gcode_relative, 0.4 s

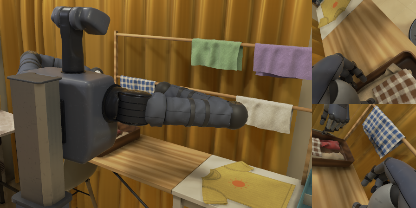R 459 -81 235, 22 16 -96, 72 64 27, 20, tips 15 23 124, 15 71 125, 6 43 74, -10 40 66, -21 39 59. L 502 201 170, 6 18 -98, 8 98 19, 20, tips 15 -23 124, 16 -71 125, 6 -43 74, -10 -40 66, -22 -39 59. Base. Camera -715 -689 680, 86 43 -28, 46 -89 4

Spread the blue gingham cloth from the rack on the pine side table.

T1 G91 G1 X1.1 Y-18.7 Z7.8 A0.8 B0.9 C-2.8 S19.5
T2 G91 G1 X-1.8 Y4.2 Z3.4 A-0.4 B-0.2 C-0.1 S19.8
